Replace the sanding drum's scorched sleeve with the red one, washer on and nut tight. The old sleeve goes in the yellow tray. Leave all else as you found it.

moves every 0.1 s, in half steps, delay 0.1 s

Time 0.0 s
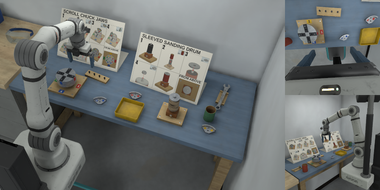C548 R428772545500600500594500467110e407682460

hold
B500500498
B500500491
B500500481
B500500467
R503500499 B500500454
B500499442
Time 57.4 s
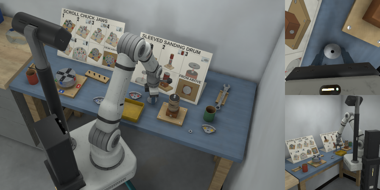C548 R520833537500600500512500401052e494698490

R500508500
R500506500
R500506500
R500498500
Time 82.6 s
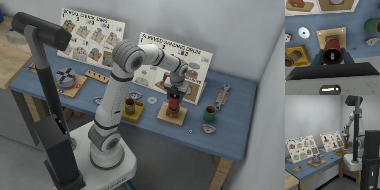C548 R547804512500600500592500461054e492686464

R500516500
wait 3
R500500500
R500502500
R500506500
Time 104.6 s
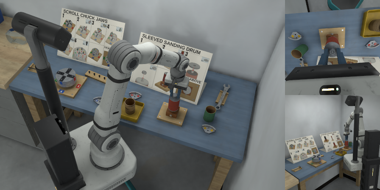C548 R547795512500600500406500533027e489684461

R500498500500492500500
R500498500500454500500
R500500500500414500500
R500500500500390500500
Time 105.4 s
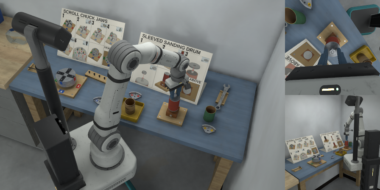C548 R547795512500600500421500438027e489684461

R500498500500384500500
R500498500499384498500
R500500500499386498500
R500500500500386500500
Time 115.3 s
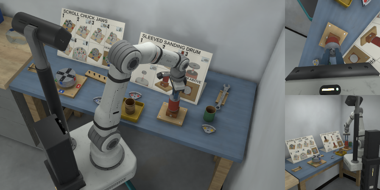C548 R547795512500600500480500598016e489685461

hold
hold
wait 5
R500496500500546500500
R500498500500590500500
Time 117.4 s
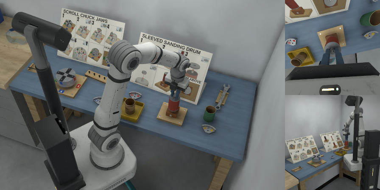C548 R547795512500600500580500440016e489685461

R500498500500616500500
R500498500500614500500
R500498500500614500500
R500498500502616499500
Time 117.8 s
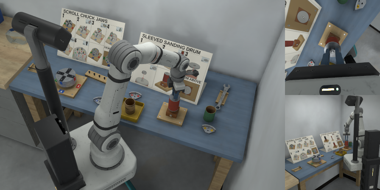C548 R547795512500600500513500401016e489685461

R500498500502616499500
R500498500500616500500
R500498500500616500500
R500498500500616500500
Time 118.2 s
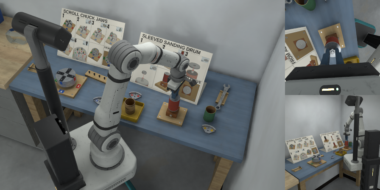C548 R547795512500600500437500422016e489685461

R500498500500616500500
R500498500500614500500
R500498500500614500500
R500498500500608500500
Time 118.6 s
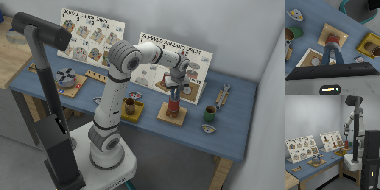C548 R547795512500600500400500491016e489685461

R500496500500572500500
hold
hold
hold
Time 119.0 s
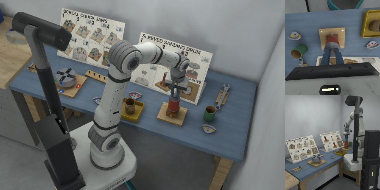C548 R547795512500600500405500532016e489685461

hold
hold
hold
R500494500
hold
hold
R500494500500502500511
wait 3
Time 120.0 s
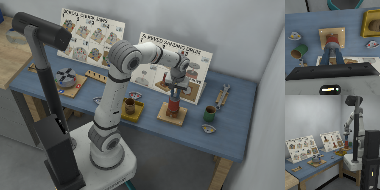C548 R547795512500600500406500533022e489685461

hold
hold
R500502500500476500500
R500500500500432500500
R500500500500398500500
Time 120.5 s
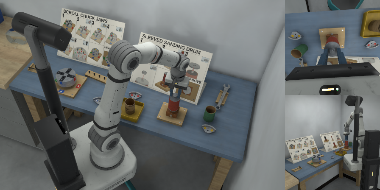C548 R547795512500600500404500528027e489685461

R499500498500386500500
R499500498500384500500
R500500500500384500500
R500500500500386500500
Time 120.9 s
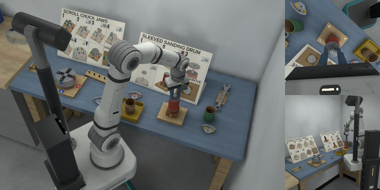C548 R547795512500600500411500455027e489685461

R500500500500386500500
R500498500500384500500
R500498500500384500500
R500500500500384500500
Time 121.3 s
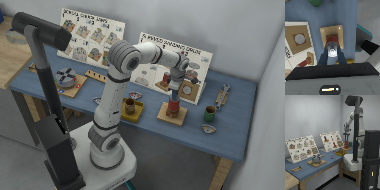C548 R547795512500600500470500405027e489685461

R500500500500384500500
R500500500500384500500
R500500500500386500500
R499500498500386500500
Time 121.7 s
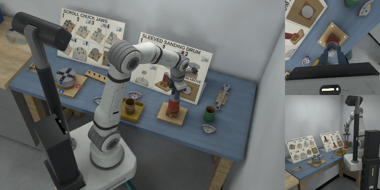C548 R547795512500600500548500412027e489684461

R499500498500384500500
R500498500499384498500
R498498501499384498500
R498500501500384500500
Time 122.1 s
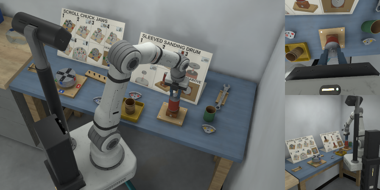C548 R547795512500600500597500474027e489684461

R500500500498384501500
R502500499500386500500
R500500500500386500500
R500500500500384500500
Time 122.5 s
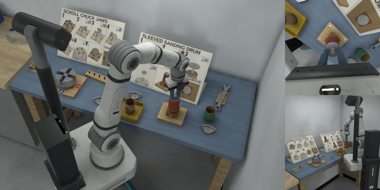C548 R547795512500600500586500552027e489685461

R500500500499384498500
R500500500500384500500
R499498498500386500500
R500498500500410500500
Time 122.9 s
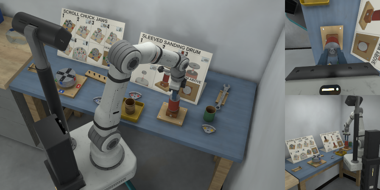C548 R547795512500600500522500598027e489685461

R500500500500452500500
R500500500500484500500
hold
R500500500500500500473
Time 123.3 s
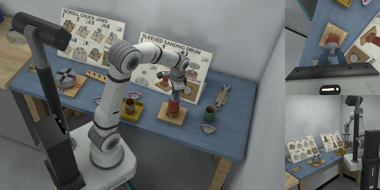C548 R547795512500600500480500598027e489685461

hold
hold
hold
hold
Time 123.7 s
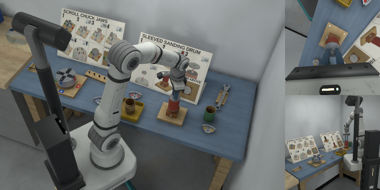C548 R547795512500600500480500598016e489685461

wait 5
R500502500
hold
hold
R500502500502546499500
R500502500502590499500
R500502500500614500500
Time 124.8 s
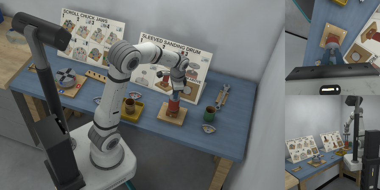C548 R547795512500600500500500600016e489685461

R500502500500616500500
R500502500500616500500
R500502500500616500500
R500502500501616502500
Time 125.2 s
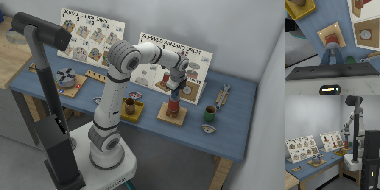C548 R547795512500600500572500570016e489684461

R500502500501616502500
R500502500500614500500
R500502500500614500500
R500502500500616500500
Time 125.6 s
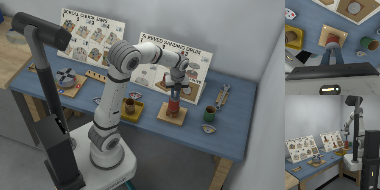C548 R547795512500600500600500497016e489685461

R500502500500616500500
R500502500500616500500
R500502500500616500500
R500502500500616500500
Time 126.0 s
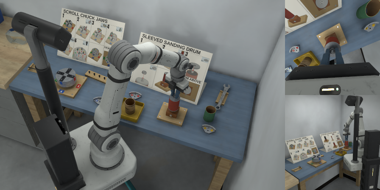C548 R547795512500600500567500425016e489685461

R500502500500614500500
R500502500502614499500
R500502500502616499500
R500502500500616500500
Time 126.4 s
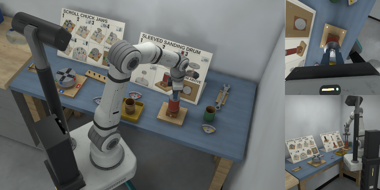C548 R547795512500600500493500400016e489685461

R500502500501616502500
R500502500500616500500
R500502500500616500500
R500502500500614500500
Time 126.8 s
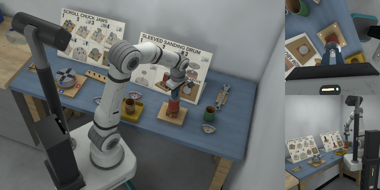C548 R547795512500600500423500437016e489685461

R500502500502616499500
R500502500502616499500
R500502500500608500500
R500502500500570500500
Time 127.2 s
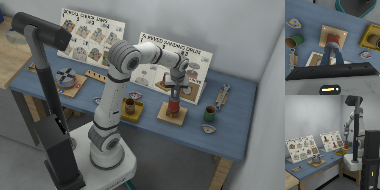C548 R547795512500600500401500511016e489685461

R500502500500530500500
hold
hold
R500502500500498500511
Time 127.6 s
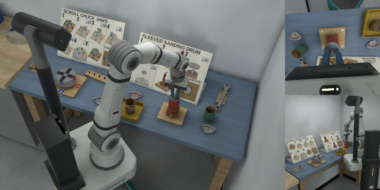C548 R547795512500600500406500533016e489685461

hold
hold
hold
R500498500500492500500
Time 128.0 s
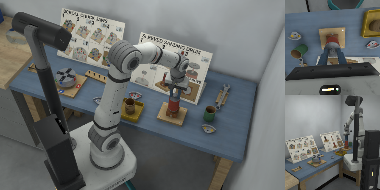C548 R547796512500600500405500532027e489685461

R500500500500456500500
R500500500500414500500
R500500500500390500500
R500498500500386500500
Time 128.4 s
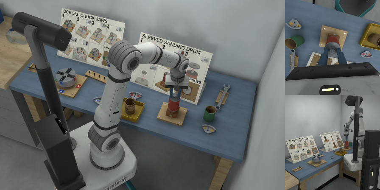C548 R547796512500600500400500494027e489685461

R500500500500384500500
R500500500500384500500
R500500500500384500500
R500500500500384500500
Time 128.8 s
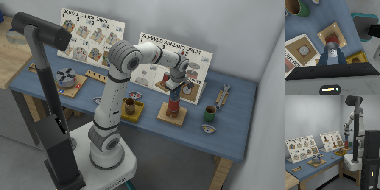C548 R547796512500600500435500424027e489685461

R499500498500384500500
R499500498500386500500
R500498500500386500500
R500498500499384498500
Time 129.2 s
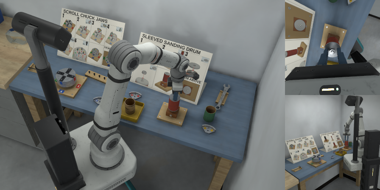C548 R547796512500600501510501400027e489685461

R500500500499384498500
R500500500500384500500
R500500500498384501500
R500500500498384501500
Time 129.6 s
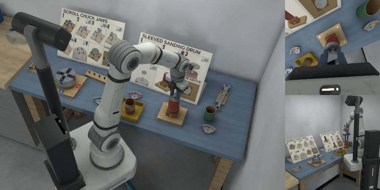C548 R547796512500600501579500438027e489685461

R498500501500386500500
R500500500500386500500
R500500500500384500500
R500500500500384500500
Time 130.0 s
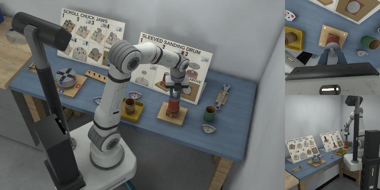C548 R547796512500600500599500514027e489685461

R500500500500384500500
R499500498500384500500
R500500500500384500500
R500498500500386500500
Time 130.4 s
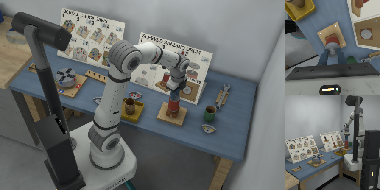C548 R547796512500600500558500581027e489685461

R500498500502386499500
R500500500502392499500
R500500500500428500500
R500500500
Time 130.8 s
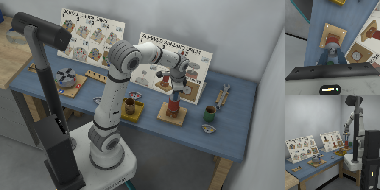C548 R547796512500600500486500599027e489685461

hold
R499500498500500500473
hold
hold
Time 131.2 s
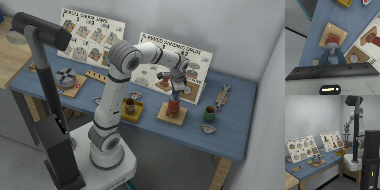C548 R547796512500600500480500598020e489685461

hold
hold
hold
R500500500500544500500
R500500500500586500500
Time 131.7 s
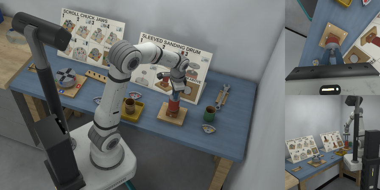C548 R547796512500600500482500598016e489685461

R500500500500608500500
R500500500500608500500
R500500500500610500500
R500500500500610500500
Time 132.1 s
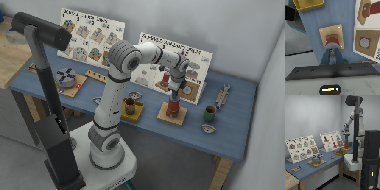C548 R547796512500600500553500585016e489685461

R500500500500610500500
R500500500500610500500
R500500500500610500500
R500500500500610500500
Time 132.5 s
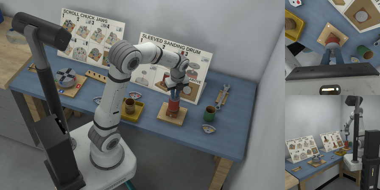C548 R547796512500600500597500524016e489685461

R500500500500610500500
R500500500500610500500
R500500500500610500500
R500500500500610500500
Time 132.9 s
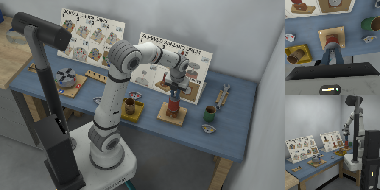C548 R547796512500600500587500450016e489685461

R500500500500610500500
R500500500500610500500
R500500500500610500500
R500500500500610500500
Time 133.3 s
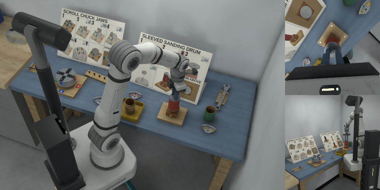C548 R547796512500600500527500404016e489685461

R500500500502610499500
R500500500502610499500
R500500500500610500500
R500500500500610500500
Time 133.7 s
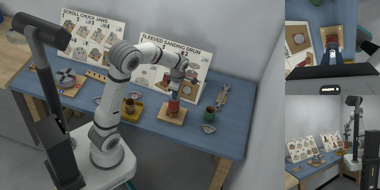C548 R547796512500600500453500412016e489685461

R500500500500610500500
R500500500500610500500
R500500500502610499500
R500500500502606499500
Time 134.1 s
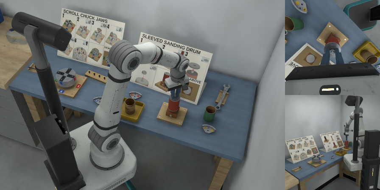C548 R547796512500600500405500469016e489685461

R500500500500582500500
R500500500500554500500
R500500500500538500500
R500500500500534500500
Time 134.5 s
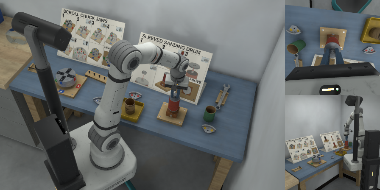C548 R547796512500600500402500520016e489685461

R500500500500522500500
hold
hold
R500500500500500500514
hold
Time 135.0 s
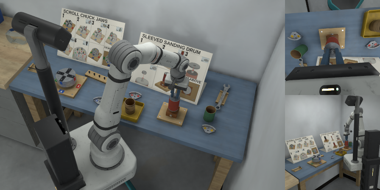C548 R547796512500600500405500532016e489685461

hold
hold
hold
hold
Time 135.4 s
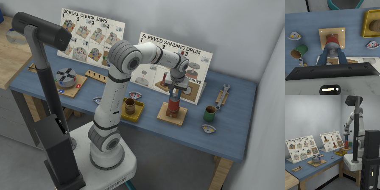C548 R547796512500600500405500532030e489685461

R500494500500500500506
R504474503
R514452504500502500500
R544448515
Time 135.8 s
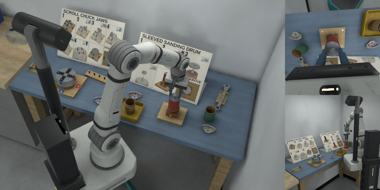C548 R548793512500600500405500533036e489684461

R576458528500504500500
R598470536500504500500
R604474538500504500500
R604482538500504500500
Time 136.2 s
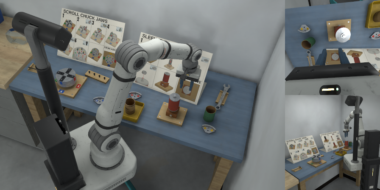C548 R563785518500600500406500535036e495687464

R605494540500504500500
R606510539499506498500
R604520538501506497500
R600534536502506499500
